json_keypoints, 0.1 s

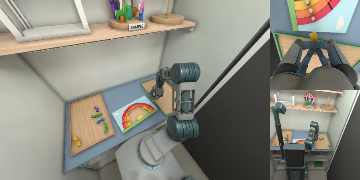R 421 -304 85, 0 0 -100, 83 -56 1, 7, tips 0 -13 157, 13 0 157, 0 13 157, -13 0 157. Base. Camera 12 127 784, 62 -30 -73, -44 -90 0
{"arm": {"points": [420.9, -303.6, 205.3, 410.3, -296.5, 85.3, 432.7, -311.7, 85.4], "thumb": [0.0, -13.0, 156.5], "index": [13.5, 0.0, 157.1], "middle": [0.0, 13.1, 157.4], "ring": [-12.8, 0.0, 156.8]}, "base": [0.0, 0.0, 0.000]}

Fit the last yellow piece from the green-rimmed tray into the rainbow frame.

{"arm": {"points": [420.1, -246.4, 205.8, 411.1, -241.4, 85.8, 428.4, -251.4, 85.7], "thumb": [0.0, -3.8, 152.5], "index": [-1.2, 0.0, 149.1], "middle": [0.0, -1.7, 149.3], "ring": [0.3, 0.0, 149.3]}}
